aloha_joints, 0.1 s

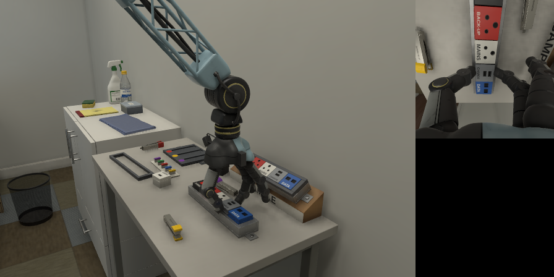R joints 22 55 3 82 -3 41 -7, 800 -270 50, 3 -1 -100, 98 -18 3, 35, tips 0 -30 176, 30 95 176, 0 28 177, -30 94 177. Torso joints 528. Camera 288 -789 459, 62 72 -32, 76 -65 -1
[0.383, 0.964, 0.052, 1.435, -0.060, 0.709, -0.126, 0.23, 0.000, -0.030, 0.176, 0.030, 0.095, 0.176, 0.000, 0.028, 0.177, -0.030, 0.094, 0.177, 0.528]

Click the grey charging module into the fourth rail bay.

[0.383, 0.965, 0.051, 1.433, -0.061, 0.712, -0.126, 0.13, 0.000, -0.016, 0.171, 0.030, 0.095, 0.176, 0.000, 0.007, 0.171, -0.030, 0.095, 0.176, 0.527]
